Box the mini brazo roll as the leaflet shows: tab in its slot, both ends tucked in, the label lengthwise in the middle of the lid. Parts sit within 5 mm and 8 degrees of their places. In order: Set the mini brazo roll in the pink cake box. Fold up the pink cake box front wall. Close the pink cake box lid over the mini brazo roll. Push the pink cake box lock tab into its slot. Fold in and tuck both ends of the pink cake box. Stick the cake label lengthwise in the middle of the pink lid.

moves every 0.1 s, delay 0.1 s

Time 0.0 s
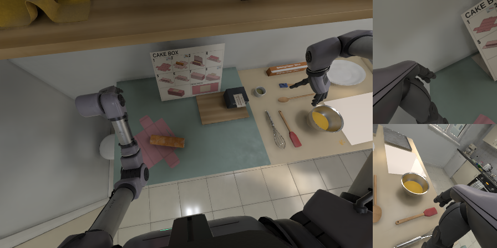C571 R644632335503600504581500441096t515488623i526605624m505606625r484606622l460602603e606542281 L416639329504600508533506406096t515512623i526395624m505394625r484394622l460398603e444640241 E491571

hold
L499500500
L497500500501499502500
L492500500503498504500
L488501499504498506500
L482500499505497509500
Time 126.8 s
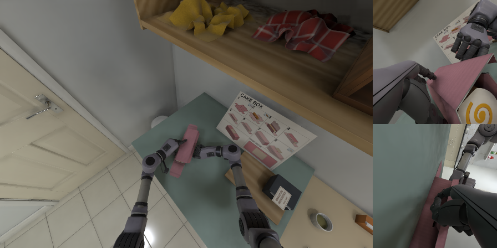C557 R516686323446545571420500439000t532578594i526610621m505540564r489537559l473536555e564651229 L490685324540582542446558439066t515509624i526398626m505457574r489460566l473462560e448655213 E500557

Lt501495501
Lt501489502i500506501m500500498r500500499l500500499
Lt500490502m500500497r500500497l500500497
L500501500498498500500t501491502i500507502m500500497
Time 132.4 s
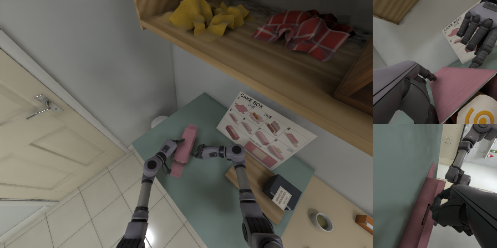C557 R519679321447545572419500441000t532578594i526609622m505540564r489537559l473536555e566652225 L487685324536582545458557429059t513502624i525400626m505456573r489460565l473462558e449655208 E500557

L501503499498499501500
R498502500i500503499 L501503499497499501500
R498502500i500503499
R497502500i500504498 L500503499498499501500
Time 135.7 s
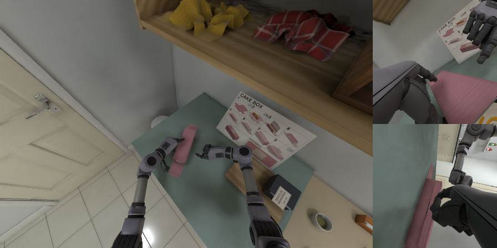C557 R528677320453549573415495448000t532578594i526610621m505540564r489537559l473536555e573652222 L487681324532586539447550432060t515505624i525403627m505456573r489460565l473462559e446655212 E500557

R506498503488513502500 L506497502504515508500
R506498503488514503500 L506497502504516508500i501496499
R505497505489514503500 L505497502504516507500
R505498505489513502500 L505497502504515507500t500501500i500496499
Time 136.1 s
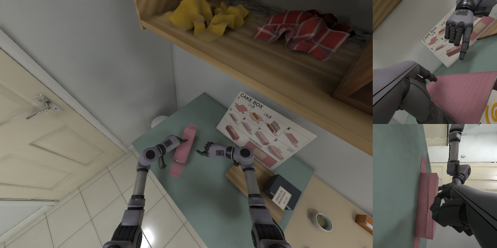C557 R531677321465561571407484468000t532578594i526610621m505540564r489537559l473536555e574652219 L490679325530588538427546451063t514508624i525403627m505456574r489460566l473462559e445654219 E500557

R506498505488513502500 L506496502504515508500
R507497505488514503500 L507497502504516508500
R507497506489514503500 L506497502504516508500
R507498506489513502500 L506497502504515508500i500499500
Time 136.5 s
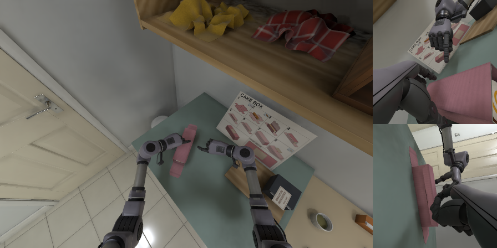C557 R534676323477572565403477491000t532578594i526610621m505540564r489537559l473536555e575652219 L492678326528589537412539473066t514509624i525399626m505456574r489460566l473462559e445652227 E500557

R506497506488513502500 L506496502504515508500
R507497506488514503500 L506497502504516508500
R507498507489514503500 L505498501504516508500
R507498506488513502500 L505499501504515508500
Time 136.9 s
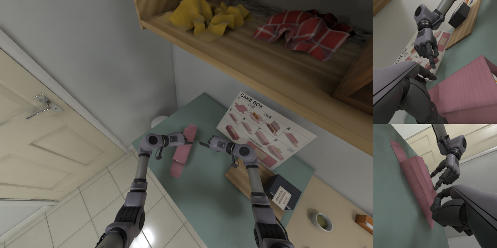C557 R537675325486583555405474516000t532578594i526610621m505540564r489537559l473536555e576651221 L495676327526590536404529497066t514509624i525399626m505456574r489460566l473462559e447649235 E500557

R507498506488514502500 L504499501504515508500
R507497507488514502500 L504500501504514507500i500499500
R507498506488513503500 L504508501502510504500
R507498506488514503500 L504515501t501499500
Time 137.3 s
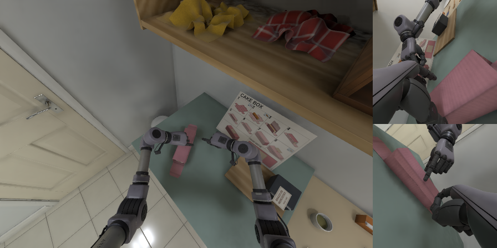C557 R541675328494591541411476540000t532578594i526610621m505540564r489537559l473536555e577650224 L496676327523590537404517520066t514509624i525399626m505456574r489460566l473462559e449645241 E500557

R507498506489514502500 L503515500500501501500t501496501i500502500
R507498506488513502500 L501510500t500499500i500501500
R508497507488513502500 L500505500t500501500
R508498507489513502500 L500501501
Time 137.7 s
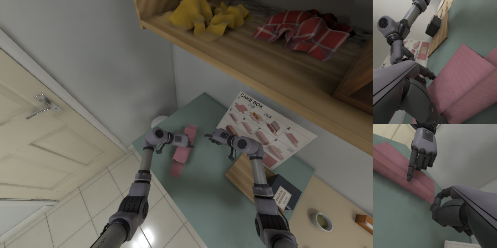C557 R544674330497597524423482561000t532578594i526610621m505540564r489537559l473536555e578648229 L498682327523590536404515524063t515506625i525400626m505456574r489460566l473462559e450645242 E500557

R507499506489513502500
R507499506489512502500
R505498505492509502500
R503499503495506501500
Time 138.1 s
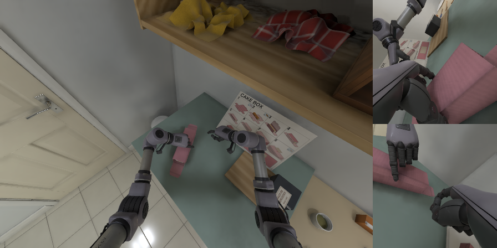C557 R547674332497600508437492577000t532578594i526610621m505540564r489537559l473536555e579645235 L498682327523590536404515524065t515508624i525400626m505456574r489460566l473462559e450645242 E500557

hold
R500500500
hold
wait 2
L500499500500499498500t500498500i500502500
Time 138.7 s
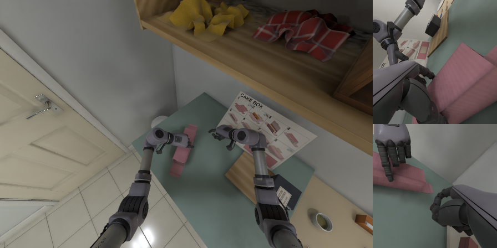C557 R548674333496600504441495581000t532578594i526610621m505540564r489537559l473536555e579645236 L498682327523590536404515524065t515508624i525400626m505456574r489460566l473462559e450645242 E500557

L500499500499499497500t500495500i499505500
Lt500492500i499508500
Lt500495500i500504500
L500500500499498500500t500496500i500504500
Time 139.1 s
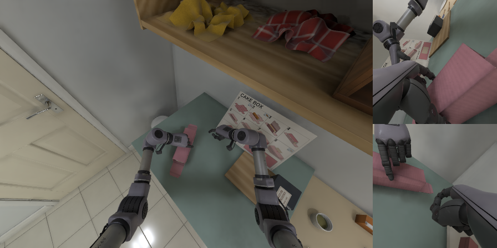C557 R548674333496600504441494581000t532578594i526610621m505540564r489537559l473536555e579645236 L498682327525590536404518523056t515503624i525406626m505456574r489460566l473462559e449645242 E500557

L500500500497495501500i500502500
L501500501493491502500t500493501i499508501m500500499r500500499l500500499
L501499502491488502500t501486501i499514501m500500497r500500497l500500497
L501499502490487502500t502483501i499517501
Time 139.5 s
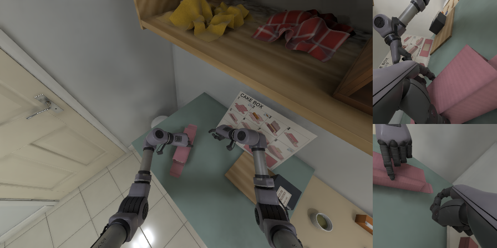C557 R548674333496600504441494581000t532578594i526610621m505540564r489537559l473536555e579645236 L498682327521592532403517515052t514499625i525407626m505456574r489460565l473462559e450645242 E500557

L500500502489486501500i499516500m500500497r500500497l500500498
L500500503489485501500t503483500i499517500m500500497r500500497l500500498
L500500502489485501500m500500497l500500498
L500500502489486499500m500500497r500500497l500500498
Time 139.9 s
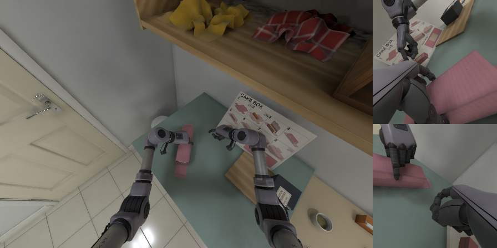C557 R548674333496600504441494581000t532578594i526610621m505540564r489537559l473536555e578645236 L498682328514597520402516491050t513498625i525409626m505456570r489460561l473462556e451644243 E500557

L499500502489486498500
L498500502488486498500m500500497r500499497l500499498
L499501502488486498500
L499501502489486497500t504483501m500500497l500499498
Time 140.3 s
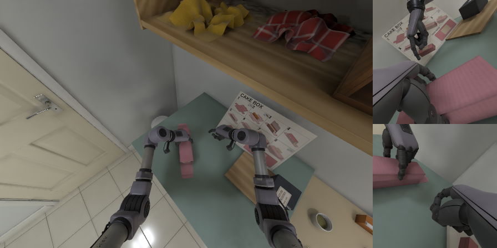C557 R548674333496600504441494581000t532578594i526610621m505540564r489537559l473536555e579645236 L497682328513599506406514468050t514498625i525409626m505456566r489460558l473462553e451644244 E500557

L498501502489486495500m500499498r500499499
L498501501488486495500
L498501501488486494500m500499499r500498499l500499499
L498502501489487493500
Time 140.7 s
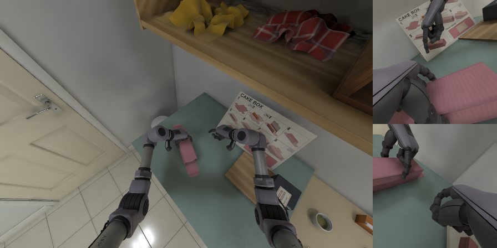C557 R548674333496600504441494581000t532578594i526610621m505540564r489537559l473536555e579645236 L497683328519598491416512447051t514498625i525409626m505455563r488458556l473461551e450643245 E500557

L497502501490487493500
L497502501490487493500
L498502500490487491500
L498502500491487491500
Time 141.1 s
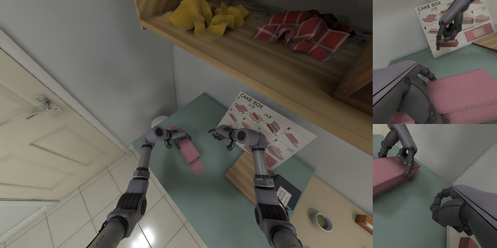C557 R548674333496600504441494581000t532578594i526610621m505540564r489537559l473536555e579645236 L496683328532593481430509430051t514498625i525409626m505455563r488457556l472460551e448643245 E500557

L498502500492488491500
L498502500494491493500
L499503499495495496500t504487500i499512500
Lt502495500i499504500
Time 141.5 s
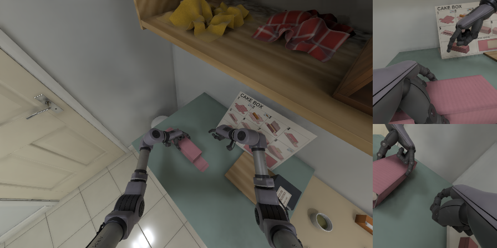C557 R548673333496600504441494581000t532578594i526610621m505540564r489537559l473536555e579645236 L496682329546586477443509418051t513499625i524410626m505455563r488457556l472460551e446644243 E500557

L500504497497500499500t501500500i500499500
L500497497t501500500i500499500
L499488497t501498500i500501500
L498475499t501499500i500501500
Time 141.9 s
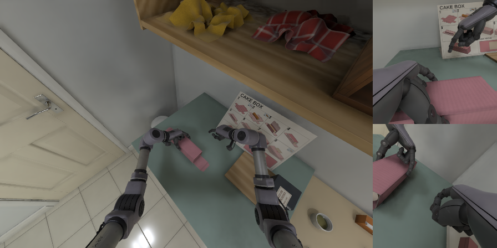C557 R548674333496600504441494581000t532578594i526610621m505540564r489537559l473536555e578645236 L496682329546585475444506417054t513500624i525408626m505455563r488457556l472460551e446644244 E500557

L495469501500500500500t500501500i500499500
L481477502503500505500t500506500i500494500m500501502r500501502l500501502
L467491502507500511500t501502500i500498500m500501506r500502506l500501504
L459500502509500513500t501504500i500497500r500503507l501502505
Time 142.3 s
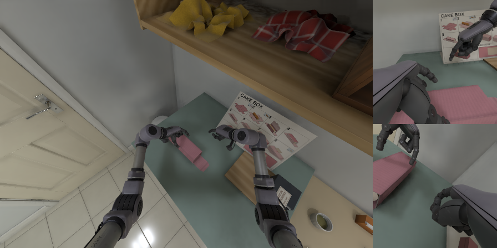C557 R548673333496600504441494581000t532578594i526610621m505540564r489537559l473536555e579645236 L492671329544587477444506417055t514501624i525406626m505455563r488457556l472460551e443644244 E500557

L456502503509500513500t501503500i500497500m500500506r500502506l500501505
L454502504509500514500t501506499i501494499m500500506r500501504l500501504
L455502504509500515500t500502500i500498500r500500503l500500503
L455502503510500514500t500504499i500496499
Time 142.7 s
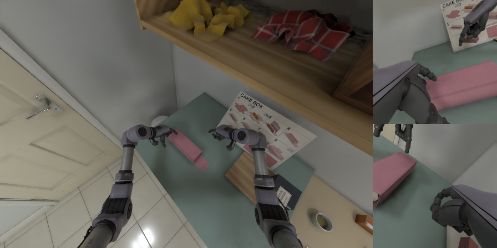C557 R548673333496600504441494581000t532578594i526610621m505540564r489537559l473536555e579645236 L472672331525596490443506418062t515506624i525401626m505456571r489460564l473462558e433645241 E500557

L459502503509501513500t500505499i500496499m500500501
L469502502506500510500
L481501502504500506500
L492501501502500503500i500499500
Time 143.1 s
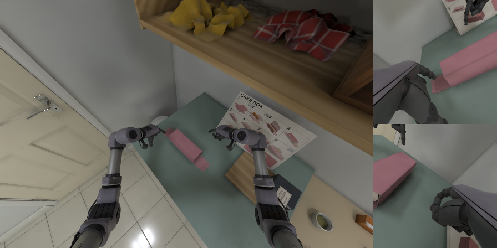C557 R548674333496600504441494581000t532578594i526610621m505540564r489537559l473536555e579645236 L454673332507600502442506419071t515512623i526396625m505456574r489460566l473462559e423645237 E500557

hold
hold
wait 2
Rt500494508i500499501m500500501
Rt498473524i500497502m500501503r500501501
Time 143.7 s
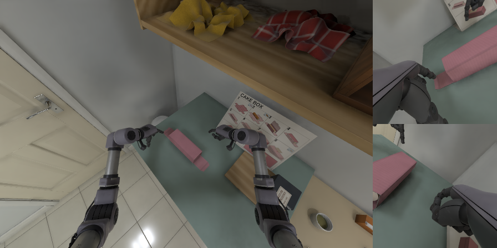C557 R548674333496600504441494581000t532578594i526610621m505540564r489537559l473536555e579645236 L452673333504600504442505419071t515512623i526395625m505456574r489460566l473462559e422645236 E500557

Rt489436532i499496503m500502507r500501504l500500501
Rt486427520i499496502m500501507r500501504l500501503
Rt486442504m500501506r500501505l500501504
Rt492467495i500498501m500502504r500502504l500501504
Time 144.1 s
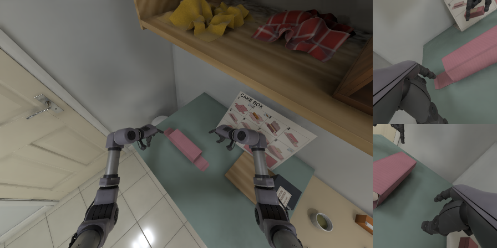C557 R548674333496600504441494581039t524520628i526607624m505542570r489538562l473537556e579645236 L452673333504600504442505419071t515512623i526395625m505456574r489460566l473462559e422645236 E500557

hold
hold
hold
B500501499
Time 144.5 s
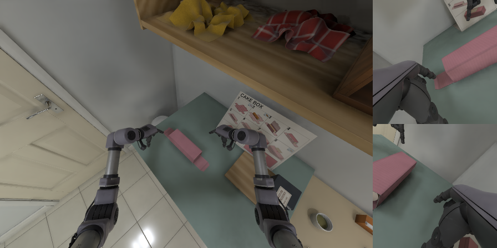C557 R548674333496600504441494581071t516488623i526605625m505544574r489540566l473538560e579645236 L452673333504600504442505419071t515512623i526395625m505456574r489460566l473462559e422645236 E500557

B500506495
B501515486
B501525476
B502535466
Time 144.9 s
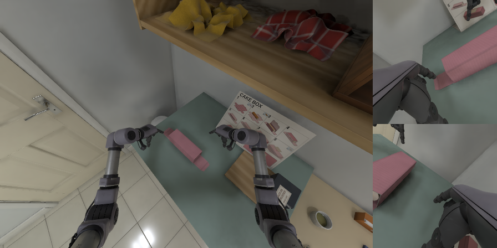C557 R548673332496600504442495581072t516487623i526605625m505544574r489540566l473538560e578645236 L452673333504600504441505419071t515512623i526395625m505456574r489460566l473462559e421645237 E500557

B503543457
B504551449
B504556445
B505561440
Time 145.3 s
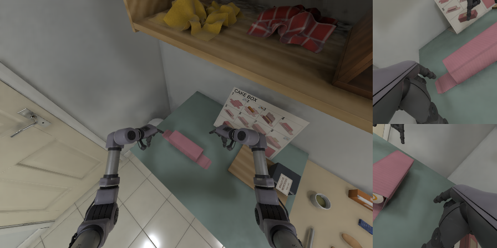C558 R547673331496600504444494582072t516487623i526605625m505544574r489540566l473538560e575644234 L451673334504600504439505421071t515512623i526395625m505456574r489460566l473462559e418644239 E500557

B506565436
B506567434
B506567434
B506563437
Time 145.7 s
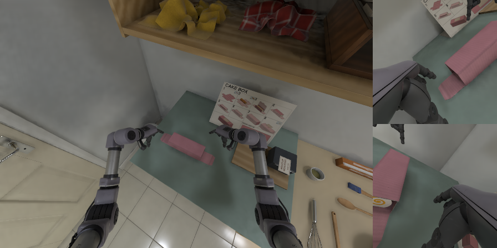C557 R549672336496600504445494583072t516487623i526605625m505544574r489540566l473538560e575643238 L453672340504600504438505421071t515512623i526395625m505456574r489460566l473462559e419643245 E500557

B505561439
B504557444
B504550451
B503542458
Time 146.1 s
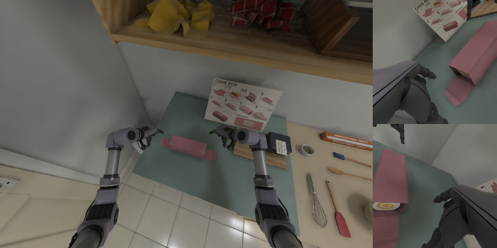C557 R548674334496600504444494582072t516487623i526605625m505544574r489540566l473538560e576645237 L452674338504600504439505421071t515512623i526395625m505456574r489460566l473462559e419645242 E500557

B502533467
B501524476
B501514486
hold
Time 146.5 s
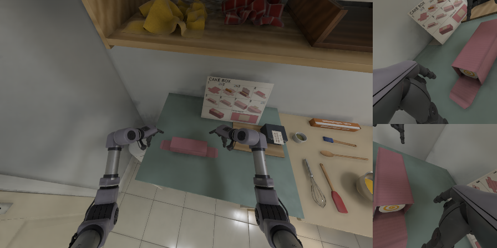C557 R548672334496600504442494581072t516487623i526605625m505544574r489540566l473538560e579643237 L452671334504600504441505419071t515512623i526395625m505456574r489460566l473462559e422643238 E500557

hold
hold
hold
hold
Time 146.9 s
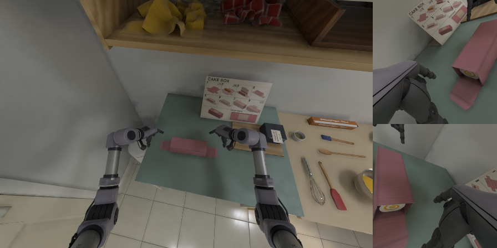C557 R549671333496600504443494582072t516487623i526605625m505544574r489540566l473538560e577642236 L453670335504600504440505420071t515512623i526395625m505456574r489460566l473462559e421642240 E500557

hold
R500502499t500502501i500498501 L501502500t500499500i500501500
R500504497500501500500t499506502 L501504500500501500500t500495501i500504501
R501508493500502500500i499496501 L501508499500502500500t500479505i498520504m500500498r500500498l500500499
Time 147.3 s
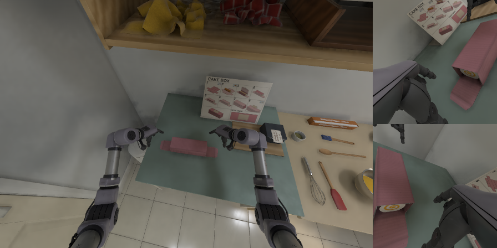C557 R549671333496600504443494582071t516488623i526604625m505544574r489540566l473538560e577642236 L453671335504600504440505420071t515512623i526396625m505456574r489460566l473462559e421642240 E500557

R502511491500502500500t500507502i500495502 L502511499500503500500t500494501i500504501m500500501r500500501l500500501
R502513490500502500500t500518503i499483503m500500497r500500498l500500498 L503513499500504500500t500498499i500501499m500500501r500500501l500500501
R502513490500502499500t500501500i500498500m500500499r500499500l500500499 L503513500500504501500t500502498i500498498
R502513490499502499500t500499498i500501498m500500501r500500501 L503513500500503501500t500497499i499504499
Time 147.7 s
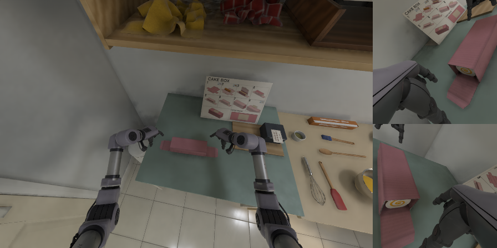C557 R549675330496600504445494584055t515499626i525594628m505544574r489540566l473538559e578644231 L454675335504600504437505423056t515502626i525405627m505456574r489460566l473462560e422642239 E500557

R502513490499503500500t500499498i500503497r500500501l500500501 L503513499500503500500t500494497
R502513490500503500500t500506497 L502513499499503500500t500491493i499504499
R501513490500502500500t500509493i500495497 L502513500500503500500t500496497i499505495
R501512490500502500500t500508491i499493493 L503513500500504500500t500497495i499508491
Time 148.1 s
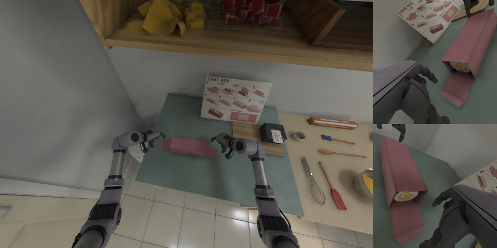C557 R550681325497600503449496586050t515502624i525591626m505544574r489540566l473538559e578645226 L455681335504600503433504426046t515494622i524410626m505456574r489460566l473462560e424642239 E500557

R502513490500503500500t500505492i499491489 L503513499500504501500t501495492
R502513490500503499500t500506491i499491487 L503513500500503501500t501491489i500506491
R501513490499502499500t500505493i499491491 L503513500500503500500t500490492i500505492
R500514493500502500500t500504495i500496496 L502514500t500496496i500504495
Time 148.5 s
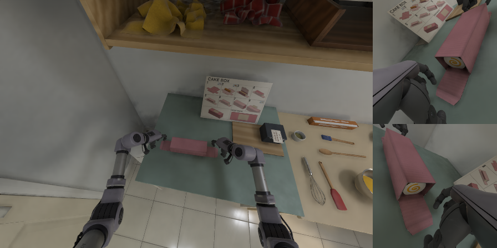C557 R551687321498600503452496588034t515512613i524579614m505544575r489540566l473538559e578647221 L456687334503600502429504430034t516487612i524419615m505456574r489460566l473462560e425643240 E500557

R500515495501503501500t500504498i500497499 L502515500501501499500t500497499i500504498
R499513497501502502500t500504500i500497500 L503513499501499498500t500497499i500504499
R498511499501502501500t500504500 L503510499i500504500
R496506502499503499500t500506499i499496499m500500499r500500499l500500499 L504507500499498501500t500494499i500504499m500500499r500500499l500500499
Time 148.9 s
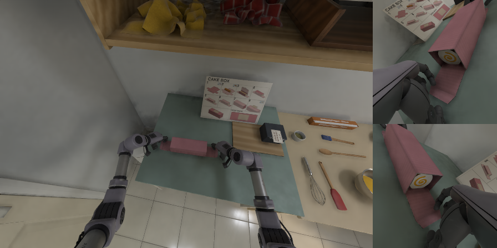C557 R551693318496600504455495589026t515518609i523573610m505544575r489540566l473538559e577648217 L457693334505600503428506431025t516481609i523425610m505456574r489460566l473462560e427643240 E500557

R494504502497503498500t500501500i500500499m500500499r500501500l500500501 L506503500497496503500t499500500i500501500m500501500r500500499
R493504502495505498500i500502501m500499500r500500501l500500501 L507502500496495504500t500498500i500503500
R493504500494506498500m500500501r500500501 L507503499496494504500t500502500i500498501m500500501r500500501
R493504500495506499500t502501501i500504503 L506503498496494503500i500497502m500499500l500500501
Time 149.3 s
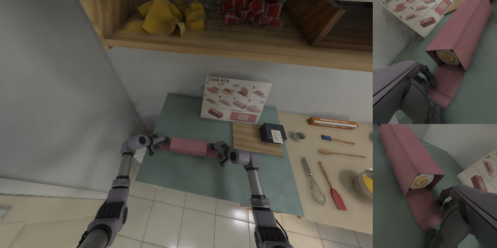C557 R549694319499600501460499592021t514520608i523569608m505543574r489540566l473538560e574649219 L460694334501600500432501427020t514479608i523430608m505457574r489460565l473462559e429643240 E500557

R493505499496507499500t504502500i501505503l500500499 L506503498496494501500t503499500i500495502
R494505499496506499500i501506504 L505503498496494502500t505499500i500494503
R494504499494505499500t508503499i501508504 L504503498495495503500t507498499i501493503
R494504499492503499500t510503499 L505503498493497503500t509497499i501492504
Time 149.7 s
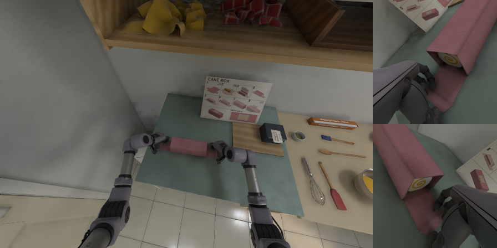C557 R548694319500600495468505595022t510519609i523568607m505544575r489540567l473538559e571649221 L460694335498600495438495422022t510481609i523432607m505456574r489460566l473462560e431643241 E500557

R494504499491502500500t511503498i501510505 L505502497491498502500t510497498
R494504499493502500500t512504497i501511505 L505503497t511497498i501491504
Rt513504497i501512506 L505504497497499501500t512497498i501491505
Rt514505497i501513506 Lt513496497i501491504
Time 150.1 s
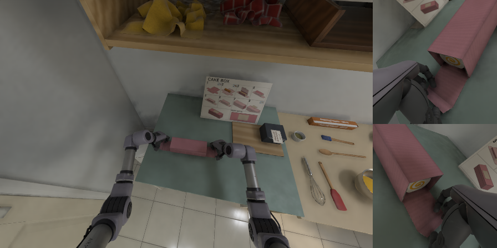C557 R548693319501599486470514594022t509519610i523568607m505544575r489540567l473538559e570648225 L460694335495599487440486421022t510481609i523430608m505456574r489460566l473462560e433641245 E500557

Rt515505496i501514506 Li501490504
Rt516505496i501514506 Lt513496497
Rt516506495i501514505 Lt513495497i501491504
Ri501514505 Lt514495498
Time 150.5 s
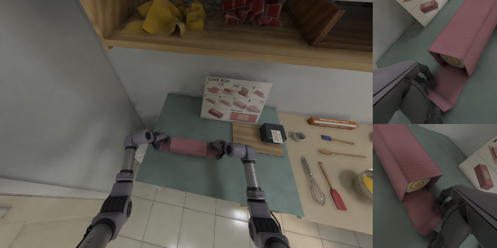C557 R548693319501599485469514594023t511519609i523570609m505544575r489540567l473538559e571648225 L460693335494599487440485422023t512481608i523428609m505456574r489460566l473462560e433641245 E500557

Ri501514505 Lt513495498
Rt514507496
Lt511494499
Lt510495500i501492502
